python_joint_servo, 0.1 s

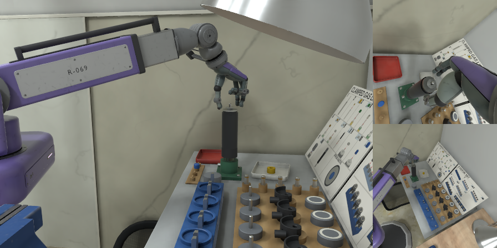R joints -22 103 83 2 -66 -3, 653 271 223, 0 0 -100, 90 43 0, 61, tips 15 10 122, 24 85 123, 7 86 123, -8 32 78, -18 33 70. Torso joints 610. Camera 409 -803 392, 10 97 -21, 99 -10 -1
arm.servo_j([-0.387, 1.790, 0.083, 0.040, -1.144, -0.059])
arm.gripper.move(0.061)
arm.move_thumb(0.015, 0.010, 0.122)
arm.move_index(0.024, 0.085, 0.123)
arm.move_middle(0.007, 0.086, 0.123)
arm.move_ring(-0.008, 0.032, 0.078)
arm.move_little(-0.018, 0.033, 0.070)
torso.move(0.610)

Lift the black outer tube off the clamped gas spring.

arm.servo_j([-0.387, 1.756, 0.079, 0.040, -1.109, -0.062])
arm.move_index(0.024, 0.086, 0.123)
arm.move_little(-0.018, 0.032, 0.071)
